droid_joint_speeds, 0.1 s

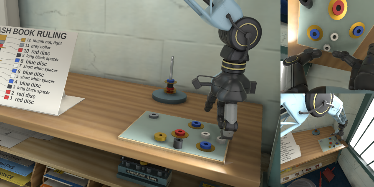R joints 56 68 13 62 -12 51 -78, 634 -647 45, 4 2 -100, 82 57 5, 30, tips 0 -28 158, 30 124 157, 0 25 160, -30 125 157. Torso joints 661. Base. Camera -73 -927 385, 73 61 -32, 65 -76 5

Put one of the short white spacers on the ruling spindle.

[-0.01, 0.03, -0.01, 0.00, 0.00, -0.03, 0.01, 0.81, 0.000, 0.000, 0.000, 0.000, 0.000, 0.000, 0.000, 0.000, 0.000, 0.000, 0.000, 0.000, -0.001, 0.000, 0.000, 0.00]
